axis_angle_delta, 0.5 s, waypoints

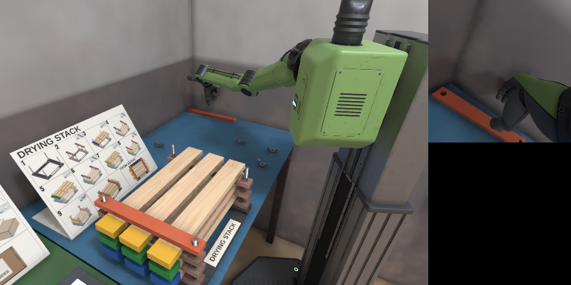R 393 -742 96, -4 -9 -99, -39 -92 10, 43, tips 15 18 125, 24 76 126, 6 76 125, -10 40 66. Base. Camera 314 626 609, 3 -87 -50, -100 -5 3

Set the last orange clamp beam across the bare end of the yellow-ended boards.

position: 0.0 0.1 -8.0; rotation: -0.75 0.24 0.62 0.2; thumb: 0.0 0.0 0.0; index: 0.0 0.0 0.0; middle: 0.0 0.0 0.0; ring: 0.0 0.0 0.0
base: 0.0 0.0 0.0
